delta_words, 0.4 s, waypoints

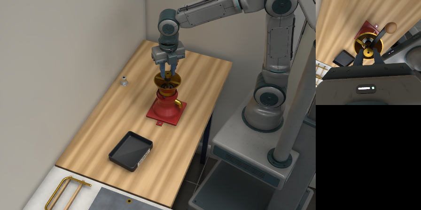R 40 986 1092, 0 100 0, 94 0 35, 29. Camera 1194, 0 73 69, 100 0 0

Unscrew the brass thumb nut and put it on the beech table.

R away 1 ccw 51 close 28
